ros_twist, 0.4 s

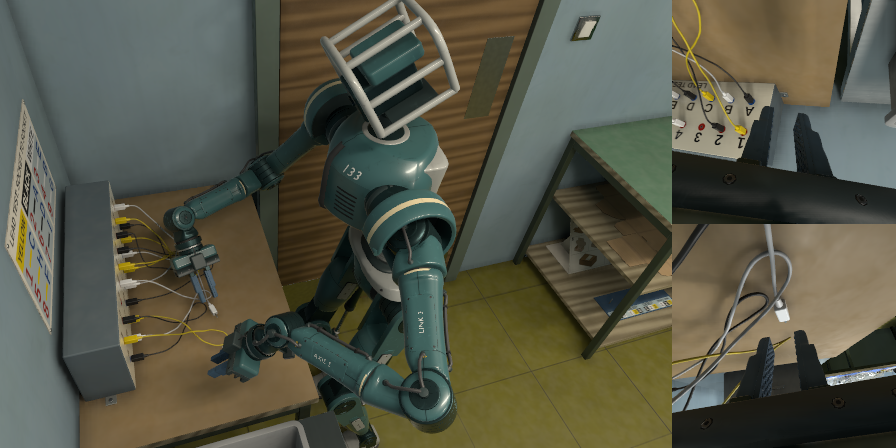R 436 -37 55, -18 64 -74, -96 -26 1, 22. L 453 233 160, 63 -24 -74, 35 94 -1, 22. Base. Camera 482 843 1176, -28 -66 -70, -94 32 8

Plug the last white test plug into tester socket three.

right_twist: {linear: {x: -0.011, y: 0.016, z: -0.041}, angular: {x: 0.00, y: 0.00, z: 0.04}}
right_gripper: {position: 0.022}
left_twist: {linear: {x: 0.000, y: 0.000, z: 0.000}, angular: {x: 0.00, y: 0.00, z: 0.00}}
left_gripper: {position: 0.022}
cmd_vel: {linear: {x: 0.000, y: 0.000}, angular: {z: 0.000}}
